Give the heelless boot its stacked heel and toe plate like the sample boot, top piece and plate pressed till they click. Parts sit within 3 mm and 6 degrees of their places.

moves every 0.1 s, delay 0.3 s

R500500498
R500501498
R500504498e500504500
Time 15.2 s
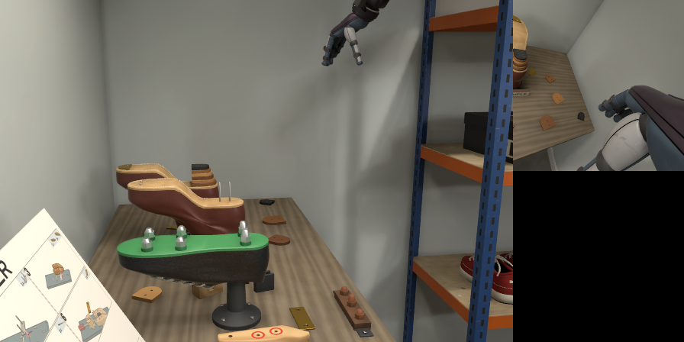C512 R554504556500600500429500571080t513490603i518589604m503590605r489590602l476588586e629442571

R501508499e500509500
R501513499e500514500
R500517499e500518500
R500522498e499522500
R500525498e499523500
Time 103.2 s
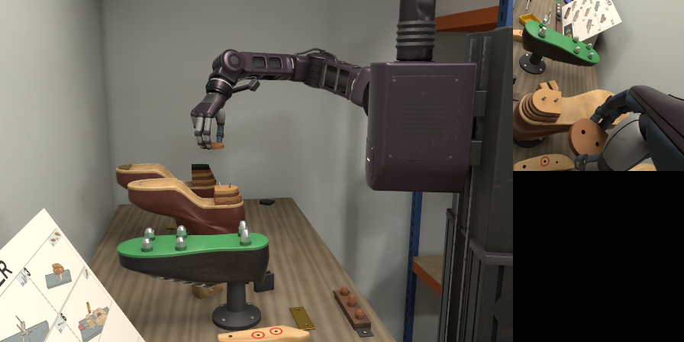C512 R476550531500600501454501411038t514513604i520563606m505563605r491536547l482535543e544509581

R508497477500481500500
R508497477500481500500
R509497477500481499500
R508499478500483500500
R507502481500485500500
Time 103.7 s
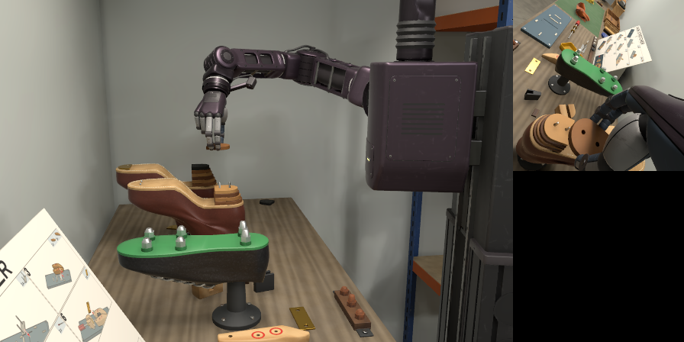C512 R479548519500600500486500401038t514513604i520563606m505563605r491536547l482535543e537507577

R505505487500490500500
R503506492500494500500
Rt500524495
R501502498
R500500499500500500500
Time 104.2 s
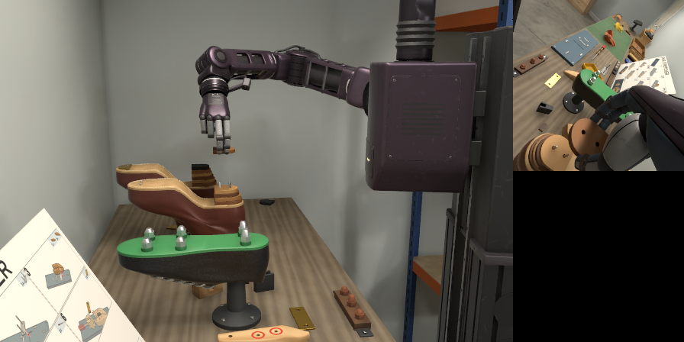C512 R483549511500600500512500401038t514513604i520563606m505563605r491536547l482535543e529508573

hold
hold
R501506499
R501513500
R501520500e500506501
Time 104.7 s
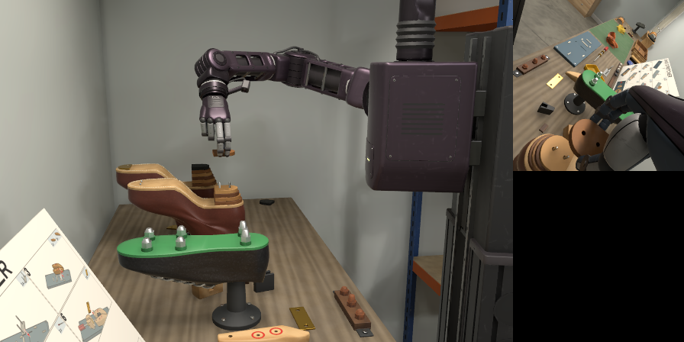C512 R483550510500600500514500401038t512513605i520563606m505563605r491536547l482535543e528508573

R501526500e501508502
R501525500e499510501
R501520499e499510501
R501513499t503524495e499505500
R501508499
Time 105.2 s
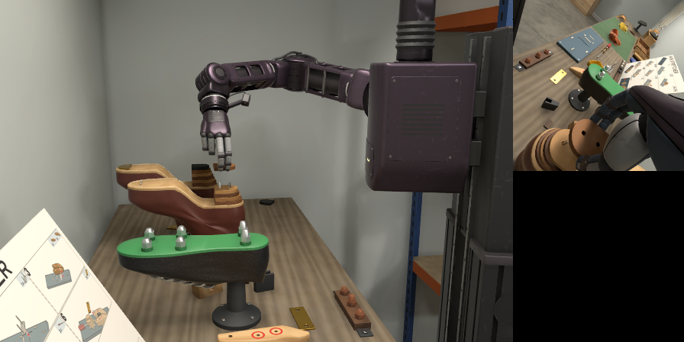C512 R483559511500600500514500401038t512513605i520563606m505563605r491536547l482535543e528511573

hold
R501501499
hold
hold
hold
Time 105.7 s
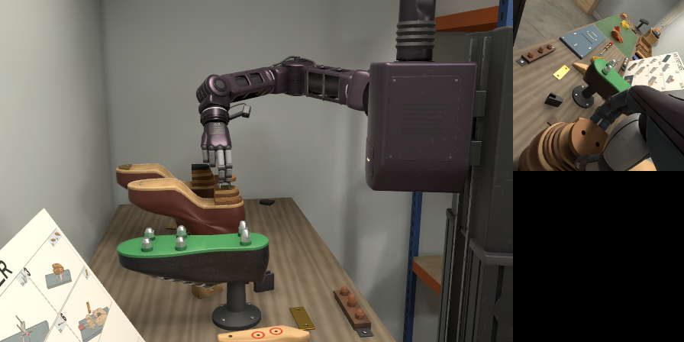C512 R483565511500600500514500401038t513512605i520563606m505563605r491536547l482535543e528514573

R500500498500499500500
R500501498
R500502499
R500503499
R501503499
R501503499
R501502499
hold
